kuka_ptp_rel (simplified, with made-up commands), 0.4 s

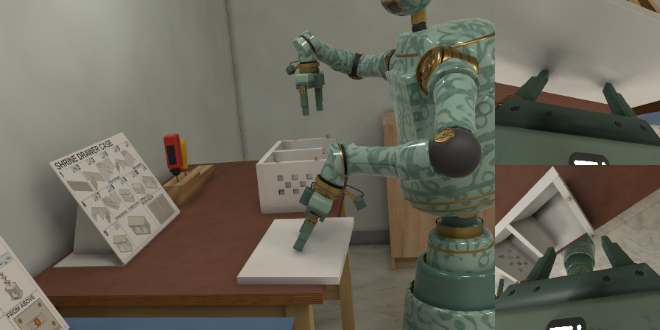R joints 84 75 -55 129 155 -140 140, 362 -336 1050, 0 0 -100, -53 -85 0, 84. L joints 33 68 -50 129 56 -76 -108, 443 286 832, 51 -8 -86, 17 99 0, 100. Torso joints 292. Base. Camera 456 1608 1297, 7 -98 -21, -99 -5 -11

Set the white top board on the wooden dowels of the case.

L: PTP_REL {A1 -3.30, A2 4.10, A3 -0.22, A4 4.43, A5 -3.20, A6 1.96, A7 2.98}
